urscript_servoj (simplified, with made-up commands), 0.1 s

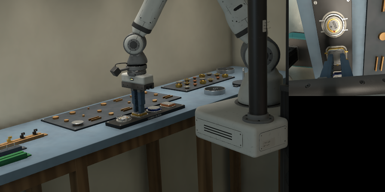R joints -51 22 128 0 29 130, 315 310 30, 1 1 -100, 98 19 1, 14. Torso joints 487. Camera -1034 1130 454, 82 -52 -23, -54 -84 -6
servoj([-0.8815, 0.3883, 2.2398, -0.0014, 0.5066, 2.2617])
rq_move(222)
set_torso([0.487])

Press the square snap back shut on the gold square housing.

servoj([-0.8817, 0.4225, 2.2403, -0.0016, 0.4759, 2.2622])
set_torso([0.485])
